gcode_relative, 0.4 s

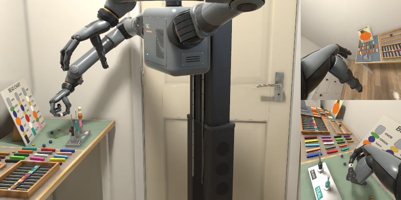R 428 -478 118, -3 25 -97, 99 12 0, 3, tips 17 31 107, 25 58 109, 6 44 68, -13 41 61. L 464 274 471, 6 -1 -100, -100 0 -6, 96, tips 17 13 122, 29 -106 123, 6 -107 125, -18 -107 121. Base. Camera 722 1417 639, -36 -90 -23, -93 38 -2

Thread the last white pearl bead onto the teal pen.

T1 G91 G1 X-36.3 Y12.3 Z34.2 A0.0 B0.0 C0.0 S0.3
T1 M100 (thumb) 0.0 1.1 -0.5
T1 M100 (index) -0.1 -1.2 -0.4
T1 M100 (middle) 0.0 0.0 -1.2
T1 M100 (ring) 0.0 0.6 -1.2
